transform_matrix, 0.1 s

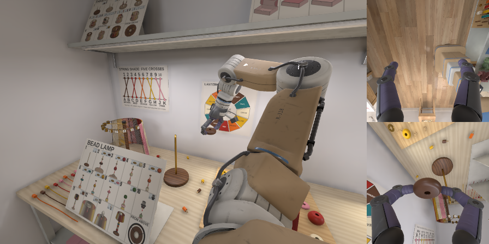R 170 -705 286, 32 -17 -93, 45 89 -1, 48, tips 0 -34 131, 0 31 131. L 434 362 254, 0 0 -100, 0 -100 0, 126, tips 0 75 146, 0 -74 147. Base. Head -69 19. Camera 59 -89 550, 34 -88 -33, -93 -36 0
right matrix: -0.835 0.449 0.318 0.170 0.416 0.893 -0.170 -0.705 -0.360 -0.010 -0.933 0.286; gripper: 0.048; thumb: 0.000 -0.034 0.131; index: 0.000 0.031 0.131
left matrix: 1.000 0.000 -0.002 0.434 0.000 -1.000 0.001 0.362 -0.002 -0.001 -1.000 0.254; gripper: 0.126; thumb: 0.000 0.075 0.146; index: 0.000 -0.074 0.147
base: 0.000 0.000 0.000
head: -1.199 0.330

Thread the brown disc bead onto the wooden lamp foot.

right matrix: -0.805 0.503 0.313 0.221 0.468 0.864 -0.184 -0.695 -0.363 -0.002 -0.932 0.297; gripper: 0.034; thumb: 0.000 -0.023 0.128; index: 0.000 0.015 0.125
left matrix: 1.000 0.000 -0.001 0.434 0.000 -1.000 -0.001 0.362 -0.001 0.001 -1.000 0.254
head: -1.200 0.333
